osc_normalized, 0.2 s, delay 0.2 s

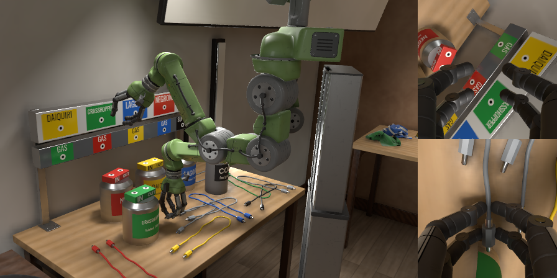R 439 -48 57, 0 1 -100, -93 37 0, 3, tips 18 -7 147, 18 12 148, -18 15 146, -18 -13 146. L 600 49 453, 69 -4 -72, 70 31 64, 33, tips 18 25 147, 18 -25 146, -18 -25 146, -18 24 146. Base. Camera 39 1268 767, 19 -94 -28, -98 -21 4

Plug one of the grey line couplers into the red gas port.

[0.048, -0.281, 0.126, 0.076, 0.080, -0.118, 1.00, 0.000, 0.000, 0.000, 0.000, 0.000, 0.000, 0.000, 0.000, 0.000, 0.000, 0.000, 0.000, -0.080, -0.088, -0.139, -0.250, 0.116, 0.269, 0.47, 0.000, 0.000, 0.000, 0.000, 0.000, 0.000, 0.000, 0.000, 0.000, 0.000, 0.000, 0.000, 0.000, 0.000, 0.000]
